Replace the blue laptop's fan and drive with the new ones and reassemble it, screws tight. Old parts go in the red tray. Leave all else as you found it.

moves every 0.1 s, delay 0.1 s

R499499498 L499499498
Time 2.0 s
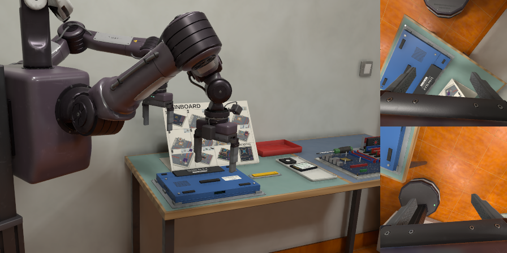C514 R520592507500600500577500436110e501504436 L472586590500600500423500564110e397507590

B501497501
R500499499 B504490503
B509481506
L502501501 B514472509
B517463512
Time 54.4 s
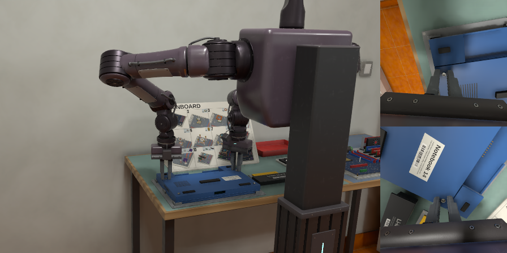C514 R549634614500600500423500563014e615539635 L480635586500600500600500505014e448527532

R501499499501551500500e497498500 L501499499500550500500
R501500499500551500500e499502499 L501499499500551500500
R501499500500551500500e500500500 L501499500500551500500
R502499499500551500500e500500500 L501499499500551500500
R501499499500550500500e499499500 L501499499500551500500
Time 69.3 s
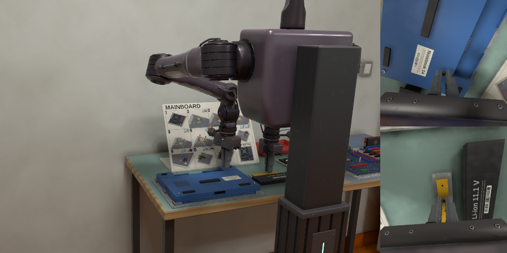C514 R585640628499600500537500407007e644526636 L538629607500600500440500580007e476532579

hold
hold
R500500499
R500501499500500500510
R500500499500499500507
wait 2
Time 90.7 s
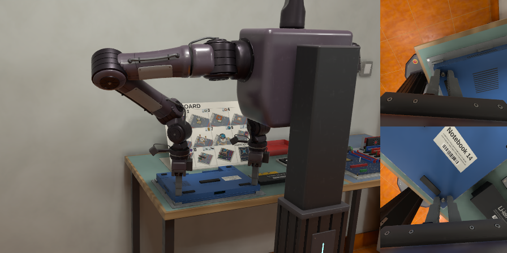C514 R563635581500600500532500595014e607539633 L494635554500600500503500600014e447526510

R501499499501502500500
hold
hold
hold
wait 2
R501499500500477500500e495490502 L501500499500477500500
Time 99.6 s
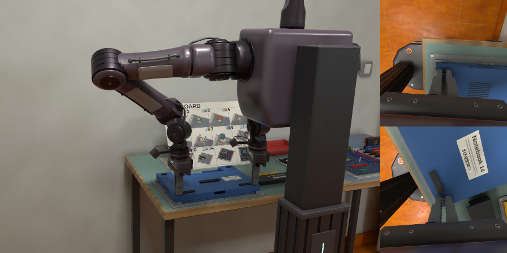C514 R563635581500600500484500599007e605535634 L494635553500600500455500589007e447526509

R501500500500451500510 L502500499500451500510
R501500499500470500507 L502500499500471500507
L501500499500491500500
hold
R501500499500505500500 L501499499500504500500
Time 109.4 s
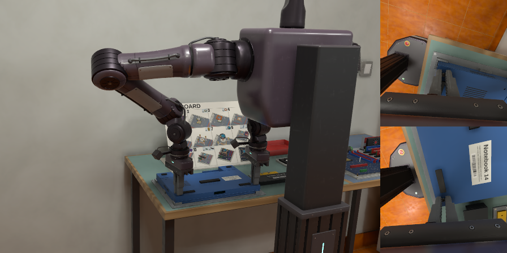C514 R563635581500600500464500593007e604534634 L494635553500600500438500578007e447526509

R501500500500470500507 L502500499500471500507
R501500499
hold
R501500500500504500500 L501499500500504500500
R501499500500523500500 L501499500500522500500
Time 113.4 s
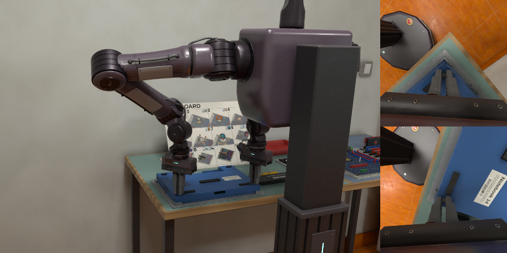C514 R563635582500600500425500567007e601530634 L494635553500600500409500542015e447526509

R501500500500523501500e505505500 L500500500500522500500
R501499499500542500500 L500500500500542500500
R501499499500550500500 L501499500500551500500
R501500500500552500500e509514499 L501499500500552500500e499497503
R501500499500552500500 L501499500501552500500
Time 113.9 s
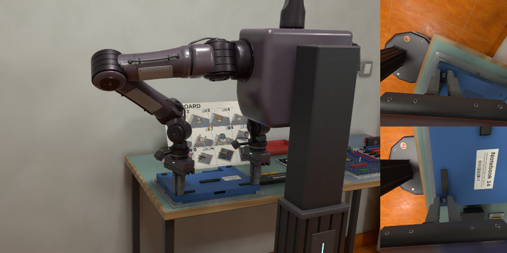C514 R563635581500600500470500595014e605535634 L494635553500600499443501582014e447526509

R501500499500548500486 L500499501501548500486
R501500499500531500500 L501500499500530500500
L501500499500511500500
R501499500501502500500
hold
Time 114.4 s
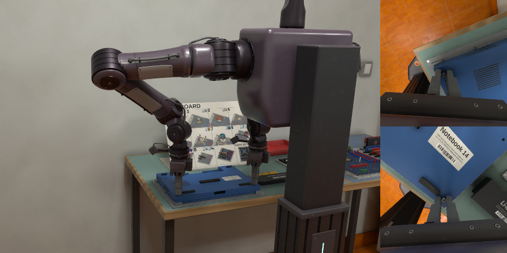C514 R563635581500600500536500593008e608540633 L494635553501600500507500600008e447526509

hold
L501499499500500501500
hold
hold
R501500500500477500500e496491502 L501500499500478500500
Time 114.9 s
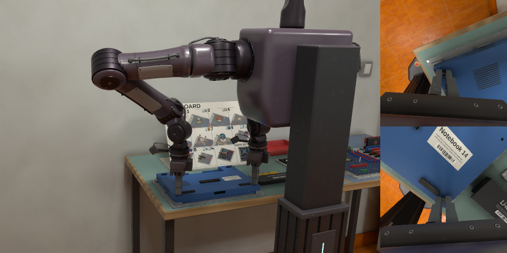C514 R563635581500600500537500593007e608540633 L494635553500600500508500600007e447526509

R501500500500455500500 L501500499500455500500
R501500500500448500500 L501499499500448500500
R501500500500447500500e489484501 L501499499500447500500
R501500500500447500500 L501499499500447500500e500500502
R500500500500451500510 L502500498500451500510
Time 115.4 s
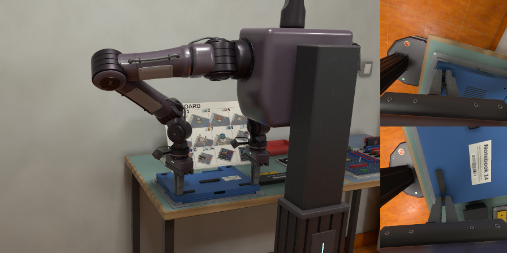C514 R563635582500600500464500593007e604534634 L494635553500600500438500578007e448526508

R501500499500470500507 L502500499500470500507
hold
hold
R501500500500504500500 L501500499500504500500
R501499500500523500500 L501500499500523500500
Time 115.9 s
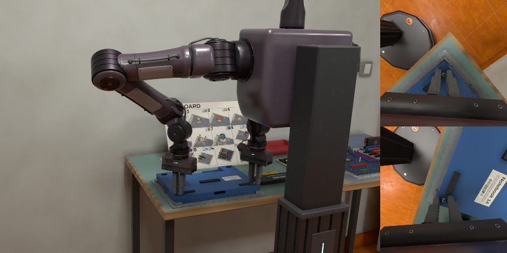C514 R563635581500600500425500567014e601530634 L494635553500600500409500542014e447526509

R501499499500543500500e508511500 L501499500500543500500
R502500498500550500500 L501499500500551500500
R502500499501551501500 L500499500500551500500
R501500499501552501500 L501499500500552500500
R501499499500549500486e507512498 L501499500500549500486e499498505
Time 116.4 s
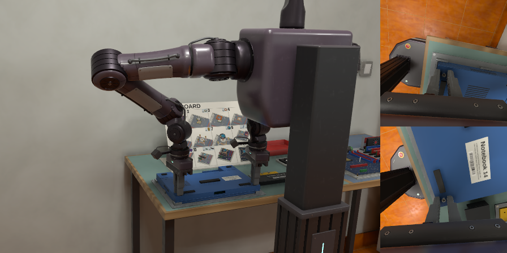C514 R563635581500600500490500599014e606536634 L494635553500600500461500592014e447526509

R501499499500530500500 L501500500500530500500
R500500499500507500500 L501499500501507500500
R501500500500480500500 L501499499500480500500
R501500500500458500500 L501499499500457500500
R501500500500448500500e490483502 L501499499500448500500
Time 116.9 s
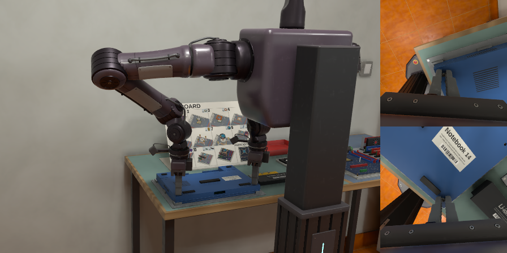C514 R563634581500600500523500597007e607539633 L494635553500600500493500600008e447526509

R501500500500446500500 L501499499500447500500
R501500500500447500500 L502499498500447500500
R501500500500451500510 L502499498499451500510
R501500499500471500507e493490500 L502499498499471500506
R501500499500491500500
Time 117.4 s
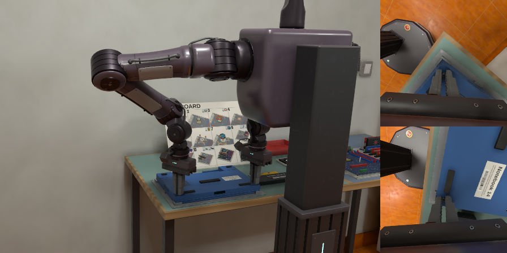C514 R563634582500600500431500573007e602531634 L494635553500600500413500549008e448526508

hold
R501500500500504500500 L501499499500504500500
R501500499500523500500 L501499500500523500500
R501499499500542501500 L500499501500542500500e499498504
R502499499500550500500 L500500501500550500500
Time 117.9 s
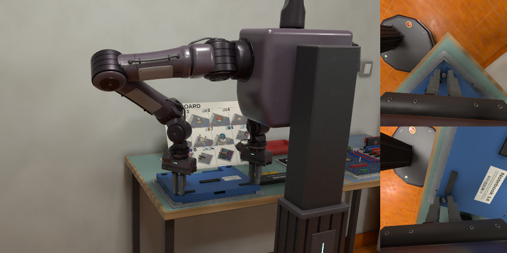C514 R563635581500600500437500577014e602531634 L494635553500600500417500555014e448526508

R502500499500552500500e509514499 L501500501500552500500
R501500499501552500500 L501499499500552500500
R501500499501548500486 L501499499501548500486
R501500498500530500500 L501499499501530500500
R501499499500508500500 L501499500500508501500
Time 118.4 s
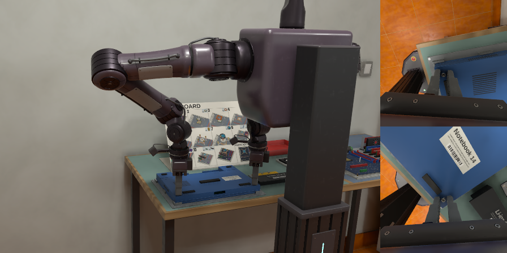C514 R563635581500600500527500596014e608540633 L494635553501600500498500600014e447526509

R501499501500480500500e496491502 L501500500500480501500e499499505
R501500501500458500500 L501500499500457500500
R501500500500449500500 L501500499500448500500
R501500500500447500500e490483502 L501500499500447500500
R500500500500447500500 L502500499500447500500
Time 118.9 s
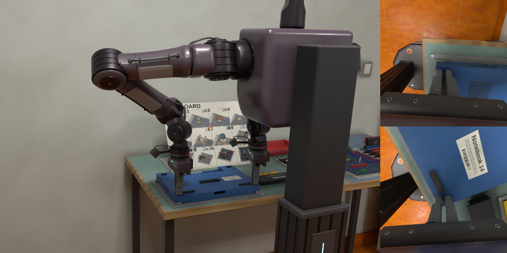C514 R563634581500600500484500599007e606536634 L494635553500600500455500589007e447526509

R500500500500451500510 L502500499500451500510
R501500499500470500507 L502500499500470500507
R501500499
hold
R501500500500504501500 L501500499500504500500
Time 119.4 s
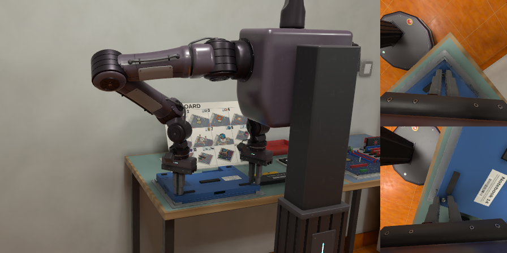C514 R563635582500600500425500567017e601530634 L494635553500600500409500542010e448527509

R501499499500523501500e505504501 L501499500500523500500
R502499498500542500500 L501499500500542500500e498497503
R502500499500550500500 L501499500501550500500
R501500500500552500500 L500499500501552500500
R501499499500552500500e508514498 L501500500500552500500
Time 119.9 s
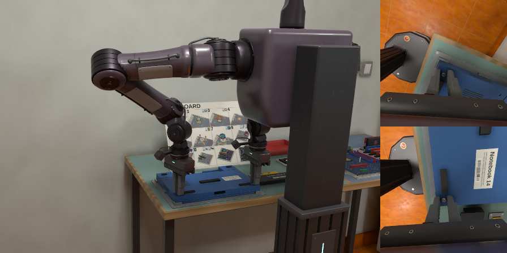C514 R563635581500600500470500595014e605535634 L494635553500600500443500582014e447526509

R501500499500549500486 L501500500500549500486
R501500499500530500500 L501499500500531500500
R501500499500507500500 L501499499500507501500
R501500500501480500500 L501499499500479501500
R501499500500458500500e492486502 L501500499500457500500e499499502
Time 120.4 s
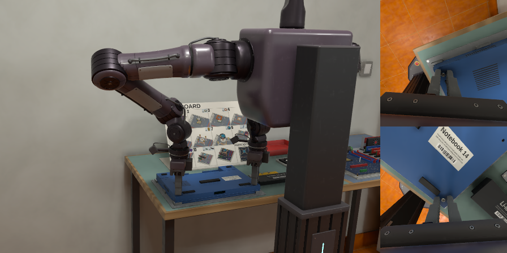C514 R563635581500600500534500594009e608540633 L494635553500600500505500600008e447526509

R501499500500448500500 L501500499500449500500
R501500500500447500500 L501500499500448500500
R500500500500447500500e490483502 L502500499500447500500
R500500500500451500510 L502500499500451500510
R501500499500471501507 L502500499500470500507
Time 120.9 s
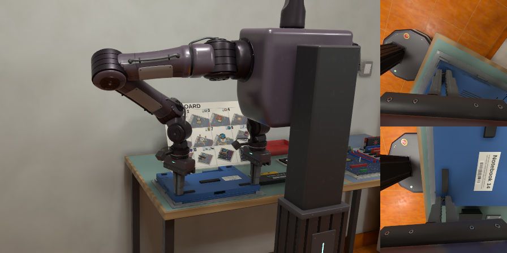C514 R563635582500600500445500584007e603532634 L494635553500600500423500564007e447526509

R501500499500491501500
hold
R501499499500504500500 L501500499500505500500
R501499499500522500500 L501500499500523500500
R501500499500542500500e507511500 L501499500500542500500
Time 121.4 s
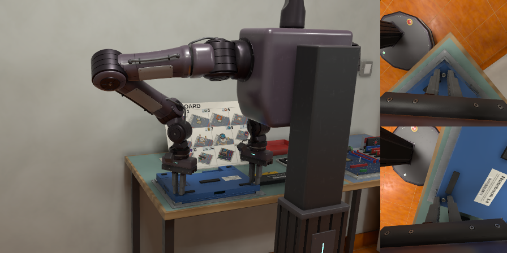C514 R563635582500600500427500569014e602530634 L494635553500600500410500544014e447526509

R502500499500551500500 L501499500500550500500
R502499499500552500500 L501499500500552500500e499498503
R501499499500552500500 L501499500500552500500
R501500499500548500486 L501499501500548500486
R501500499500530500500e503507498 L500500500500531500500
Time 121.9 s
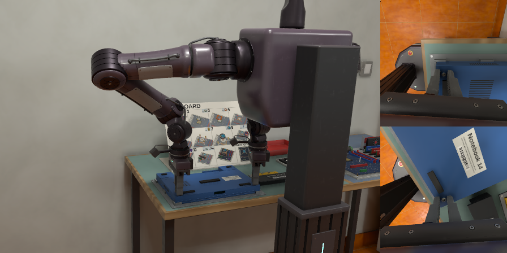C514 R563634581500600500519500598014e608540633 L494635553500600500489500599014e447526510

R501500500501511500500
L501499499501502500500
hold
R501500499
hold
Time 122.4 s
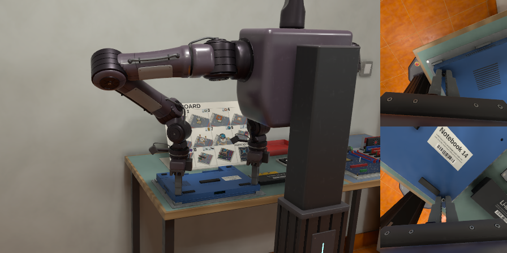C514 R563634581500600500537500593007e608540633 L493635554500600500508500600007e447526509

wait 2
R501500499500478500500 L501499499500477500500
R501500500500455500500 L501499499500455500500e500499502
R501500500500448500500 L502500499500448500500
R501500500500447500500e490484501 L502500499500447500500
R501500500500447500500 L502500499500447500500
